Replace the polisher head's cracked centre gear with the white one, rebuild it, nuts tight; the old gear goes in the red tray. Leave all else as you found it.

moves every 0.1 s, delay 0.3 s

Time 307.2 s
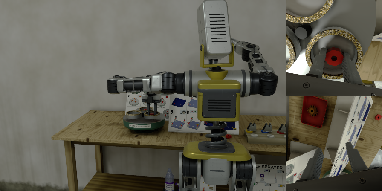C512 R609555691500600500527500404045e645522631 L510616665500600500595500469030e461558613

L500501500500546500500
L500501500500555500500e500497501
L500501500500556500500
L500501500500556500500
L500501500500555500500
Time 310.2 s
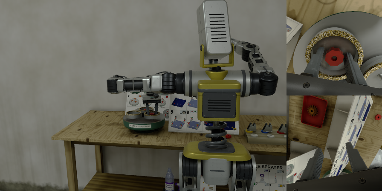C512 R609555691500600500527500404045e644522631 L510616665500600500401500484040e460558613

L500500500500445500500
L500499500500445500500
L500500500500445500500
L500500500500445500500
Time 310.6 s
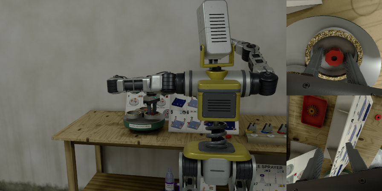C512 R609555691500600500527500404045e644522631 L510616665500600500446500416040e461557613

L500500500500445500500
L500500500500445500500
L500500500500445500500
L500500500500445500500
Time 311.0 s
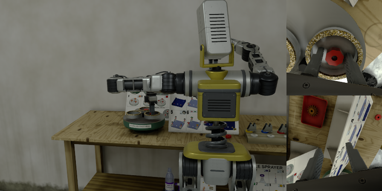C512 R609555691500600500527500404045e645522631 L510616665500600500526500403040e460557613

L500499500500445500500
L500500500500446500500
L500500500500446500500
L500500500500445500500
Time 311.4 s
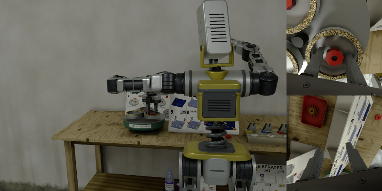C512 R609555691500600500527500404045e645522631 L510616665500600500589500454040e460558613

L501500500500445500500
L501500500500445500500e500496502
L500500500500445500500
L499499500500445500500
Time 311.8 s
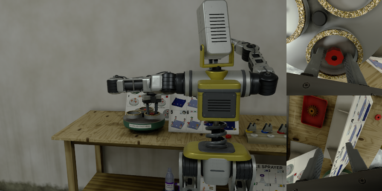C512 R609555691500600500527500404045e645522631 L510616665500600500594500535040e461558613

L500500499500445500500
L500500500500448500500
L500500501500464500500
L500500500500481500500
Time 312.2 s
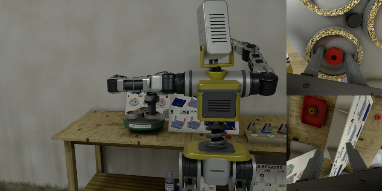C512 R609555691500600500527500404045e644522631 L510616665500600500547500588040e461557613

hold
L500500500501498500500
hold
L500500500500500500460
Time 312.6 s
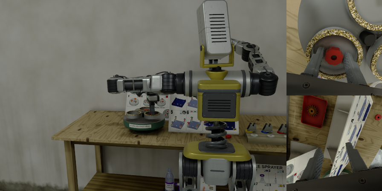C512 R609555691500600500527500404045e644522631 L510616665500600500483500598040e461558613

hold
hold
hold
hold
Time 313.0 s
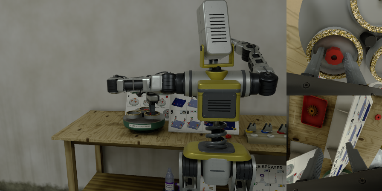C512 R609555691500600500527500404045e644522631 L510616665500600500481500598039e461558613

hold
L500500500500524500500
L500500500500547500500
L500500500500554500500
L500500500500555500500
L500500500499555500500
